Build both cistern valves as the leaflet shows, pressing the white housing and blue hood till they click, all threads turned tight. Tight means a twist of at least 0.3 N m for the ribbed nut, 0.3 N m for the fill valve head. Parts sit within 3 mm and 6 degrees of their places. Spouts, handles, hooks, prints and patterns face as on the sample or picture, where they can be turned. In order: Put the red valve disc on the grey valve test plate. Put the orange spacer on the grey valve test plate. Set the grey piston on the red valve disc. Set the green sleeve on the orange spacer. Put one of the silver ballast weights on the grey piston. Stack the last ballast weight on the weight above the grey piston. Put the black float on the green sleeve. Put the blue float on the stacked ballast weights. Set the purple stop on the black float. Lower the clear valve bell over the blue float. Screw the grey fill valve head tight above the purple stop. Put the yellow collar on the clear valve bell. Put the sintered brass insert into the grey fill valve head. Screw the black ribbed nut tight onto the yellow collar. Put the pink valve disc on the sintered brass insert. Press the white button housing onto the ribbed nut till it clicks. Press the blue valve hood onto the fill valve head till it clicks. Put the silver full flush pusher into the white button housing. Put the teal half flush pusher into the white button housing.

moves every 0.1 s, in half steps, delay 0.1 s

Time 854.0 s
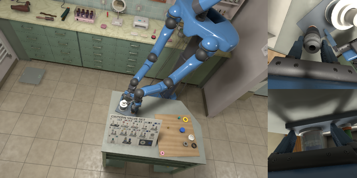C555 R530846439473569433593500462094e588787543 L549822423500600500465500594048e616778464

hold
L497502497500500500494
hold
hold
L496502499500508500500
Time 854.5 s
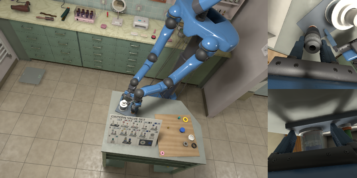C555 R530846439473569433593500462094e588787543 L549822423500600500465500594044e616778463

L496502499500544500500
L496502499500584500500
L497502500500600500500
L497502500500602500500
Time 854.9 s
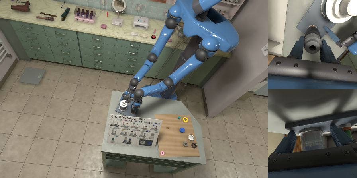C555 R530846439473569433593500462094e588787543 L549822423500600500507500600044e616778464

L497502500500604500500
L497502500501604499500
L497502503501602499500
L497502503500604500500
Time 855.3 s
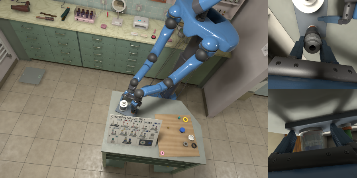C555 R530846439473569433593500462094e587787543 L549822422500600499575500566044e616778463

L497502503501604499500
L499502504501604499500
L499502504501604499500
L500502503501602499500
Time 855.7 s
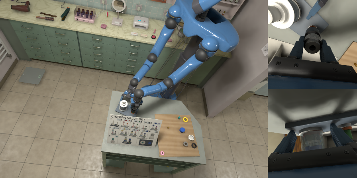C555 R529846439473569433593500462094e587787543 L549822422500600499600500493044e616778463

L502502504501602499500
L502502504501604499500
L502502504501604499500
L503502503500604497500
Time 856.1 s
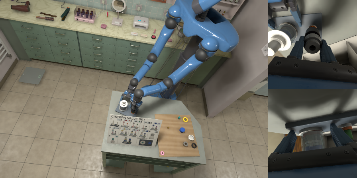C555 R529846439473569433593500462094e588787543 L548822422499600500558500418044e616778463

L503502503500604497500
L503502503500602497500
L504502501499602499500
L504502501499604499500
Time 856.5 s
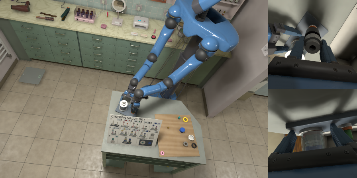C555 R529846439473569433593500462094e588787543 L548822423499600500483500401044e616778463

L506502500499604499500
L504502498499602499500
L504502498499602499500
L503502497499602499500
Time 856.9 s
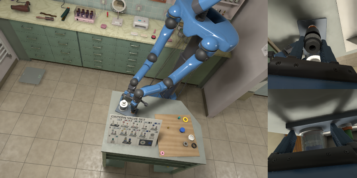C555 R529846439473569433593500462094e588787543 L548823423500600500418500443044e616778463

L503502497499604499500
L503502497500604500500
L501502496500602500500
L501502496500602500500
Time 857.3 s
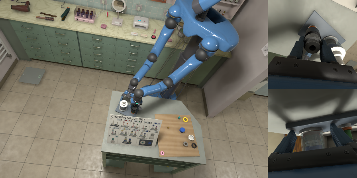C555 R530846439473569433593500462094e588787543 L549823423500600500400500508044e616778464

L501502496500604500500
L500502497500596500500
L498502496500558500500
L498502496500520500500
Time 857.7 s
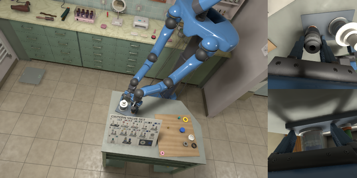C555 R530846439473569433593500462094e588787543 L549823423500600500430500571044e616778464

hold
hold
L497502497500500500510
hold
hold
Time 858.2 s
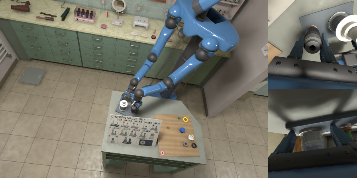C555 R530846439473569433593500462094e588787543 L549823423500600500433500574045e616778464

hold
hold
hold
L499502499500492500500
L499502499500456500500
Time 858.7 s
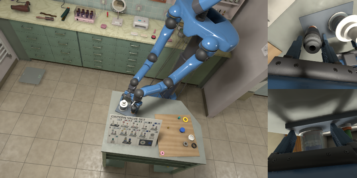C555 R530846439473569433593500462094e588787543 L549823423500600500431500572054e616778464

L499504499500418500500
L497504497500402500500
L497502497500400500500
L497502497500398500500
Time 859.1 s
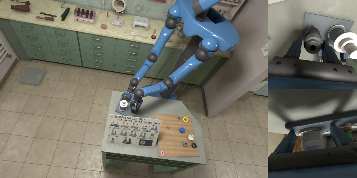C555 R530846439473569433593500462094e588787543 L549823423500600500402500522054e616778464

L499502499501398499500
L499502499501398499500
L497502497500398500500
L497502497500398500500
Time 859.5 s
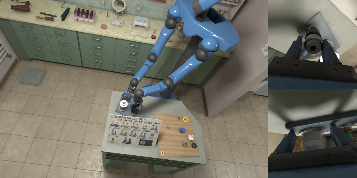C555 R530846439473569433593500462094e588787543 L549823423500600500415500447054e616778464

L497502497500398500500
L497502497500398500500
L497502497500398500500
L499504499500398500500
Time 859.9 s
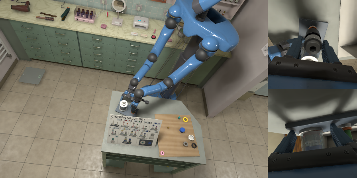C555 R530846439473569433593500462094e588787543 L549823423500600500477500403054e616778464

L499504499500398500500
L497502497500398500500
L497502497500398500500
L497502497500400500500
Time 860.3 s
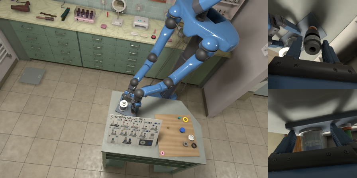C555 R530846439473569433593500462094e588787543 L549823423500600499552500415054e616778464

L499502499500398500500
L499502499500398500500
L497502497501398501500
L497502497501398501500
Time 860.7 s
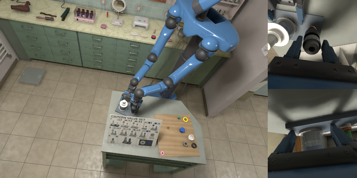C555 R530846439473569433593500462094e588787543 L549823423500600499597500476054e616778464

L497502497500406500500
L499504499501442499500
hold
L497502497500498500500
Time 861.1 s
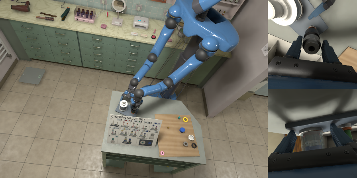C555 R530846439473569433593500462094e588787543 L549823423500600500595500530054e616778464

L497502497500500500494
hold
hold
hold
L497502497500500500494
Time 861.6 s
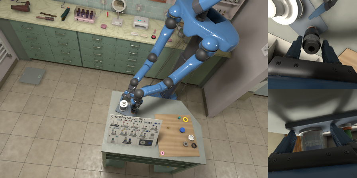C555 R530846439473569433593500462094e588787543 L549823423500600500595500530048e616778464

hold
L500502500500500500494
hold
L501502499500508500494
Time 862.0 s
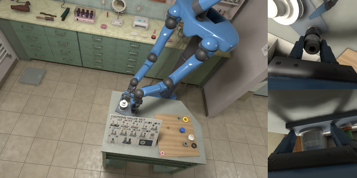C555 R529846439473569433593500462094e587787543 L549823423500600500595500530044e616778464

L501502499500542500500
L501502499500580500500
L501502499500598500500
L500502500500600500500
